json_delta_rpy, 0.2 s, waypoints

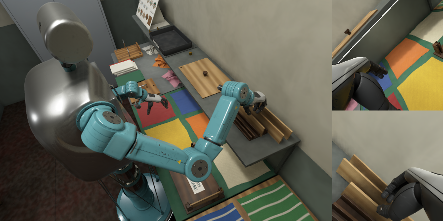R 588 -302 416, 12 -2 -99, 98 -14 12, 16, tips 15 31 124, 21 62 125, 4 62 125. L 322 124 224, 0 0 -100, -99 17 0, 96, tips 15 12 123, 21 -106 124, 4 -106 125. Base. Camera 58 -636 1064, 26 63 -73, 86 -50 -12

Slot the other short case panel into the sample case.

{"right": {"position": {"x": 0.0, "y": 0.0, "z": -14.6}, "thumb": {"thumb_x": 0.2, "thumb_y": 0.0, "thumb_z": 0.0}, "middle": {"middle_x": 0.0, "middle_y": 0.1, "middle_z": 0.0}}, "left": {"position": {"x": 0.3, "y": -0.2, "z": 0.3}}}
